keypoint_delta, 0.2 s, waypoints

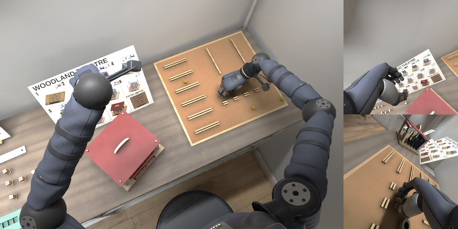R 263 1060 482, 0 100 0, -94 0 -34, 19, tips 15 30 125, 24 64 125, 6 64 125, -10 40 66, -21 39 60. L -201 637 300, 0 100 0, 56 0 -83, 30, tips 15 -24 124, 21 -69 126, 4 -69 125, -12 -70 122, -27 -72 109. Base. Camera 1083, 0 94 33, 100 0 0

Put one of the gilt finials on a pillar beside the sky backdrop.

R500499500496501499504501502t500503500i500498500m500498500r500500500l500500500 L500500500497500503503500496t500500500i500500500m500500500r500500500l500500500 B500500500
